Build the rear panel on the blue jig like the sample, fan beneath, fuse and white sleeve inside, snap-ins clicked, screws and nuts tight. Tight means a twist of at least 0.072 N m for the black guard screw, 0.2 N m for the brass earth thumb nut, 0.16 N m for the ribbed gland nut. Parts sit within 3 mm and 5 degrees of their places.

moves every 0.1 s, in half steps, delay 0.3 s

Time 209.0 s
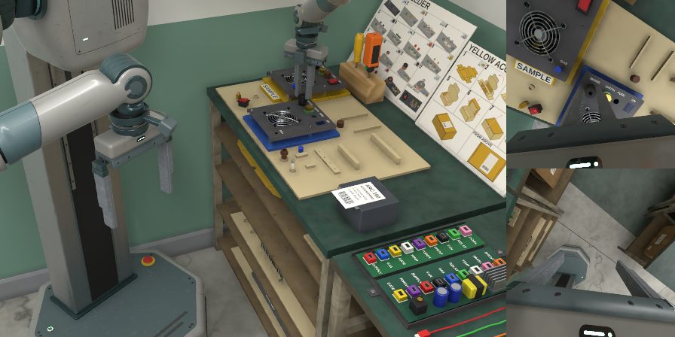C534 R447683484500600500435500424128e375631442 L542736695500600500572500430027e554617630

L497498499502640499500
L497498499502640499500
L498498501500640500500
L498498501500638500500e471572464
L498498501500638500500
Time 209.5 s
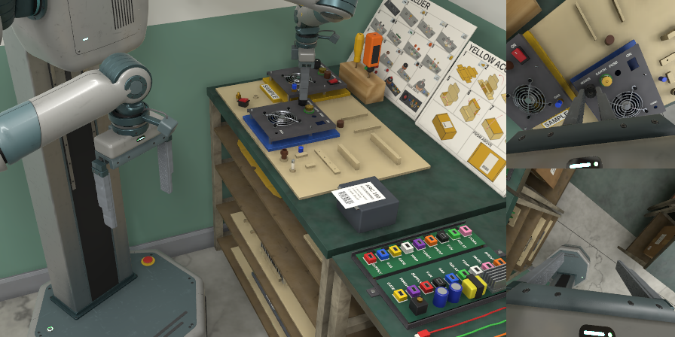C534 R447683484500600500435500424128e375631442 L542736695500600500477500403027e550630621

L498498501500638500500
L498498501500640500500
L498498501500640500500
L498498501500640500500
L498498501502638499500
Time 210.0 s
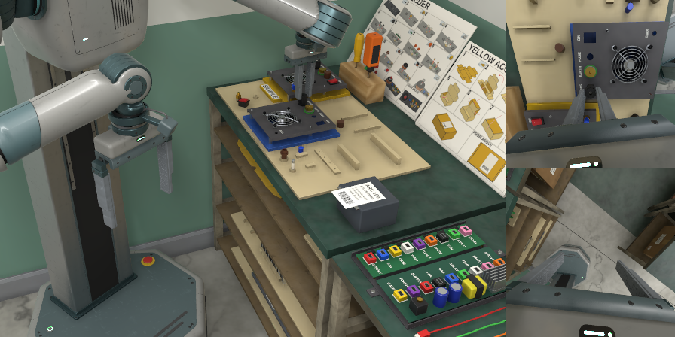C534 R447683484500600500435500424128e375631442 L542736695500600500404500471027e544645615

L497498502502638499500
L497498502500638500500
L497498502500640500500
L498498501500640500500
L498498501500640500500
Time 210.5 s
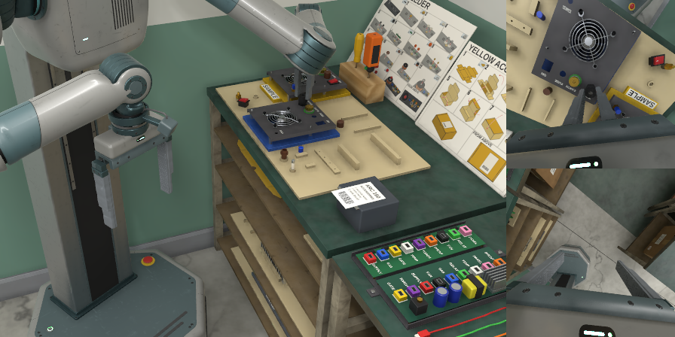C534 R447683484500600500435500424128e375631442 L542736695500600500426500568027e534662612

L498498501500638500500e438572512
L498498501500638500500
L498498501502638499500
L498498501502638499500e429570531
L498500501501632497500
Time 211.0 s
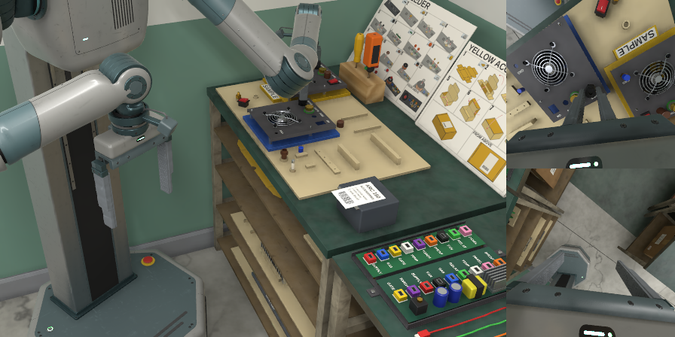C534 R447683484500600500435500424128e375631442 L542736695500600500521500598027e521678615

L498500501500594500500
hold
L498498501500514500500
hold
hold
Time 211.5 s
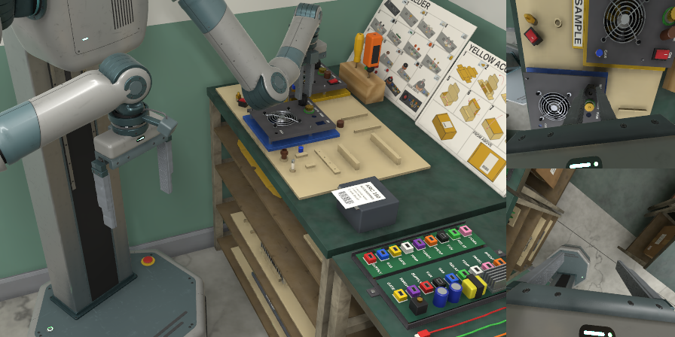C534 R447683484500600500435500424128e375631442 L542736695500600500586500551027e508690621

L498498501500500500509
Le512490492
hold
Le517486489
L498498501500492500500
L498498501500460500500e539464476
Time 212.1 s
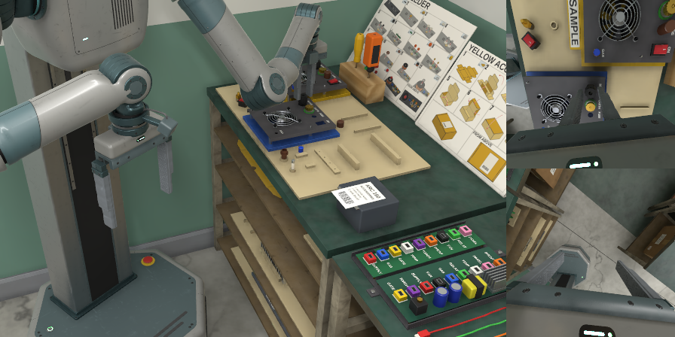C534 R447683484500600500435500424128e375631442 L542736695500600500587500550036e509689621

L498498501500422500500
L500498500500390500500
L497498499500372500500e567428467
L497498499500366500500
L497496499500364500500
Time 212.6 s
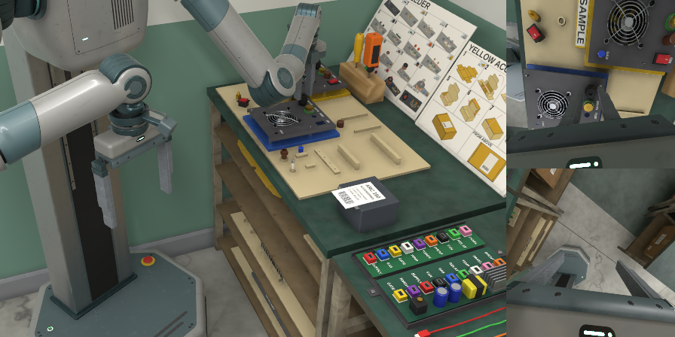C534 R447683484500600500435500424128e375631442 L542736696500600500569500572036e517682616

L498498501501364502500
L498498501499364503500
L498498501498366501500
L498498501500370500500e542440498
L498498501500370500500
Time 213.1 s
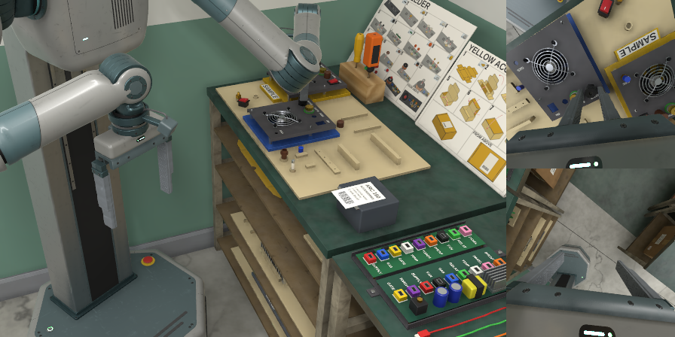C534 R447683484500600500435500424128e375631442 L542736695500600500477500597036e531666612

L498498501501368502500
L497498499500366500500
L498498501500364500500
L498498501500364500500
L498498501500362500500
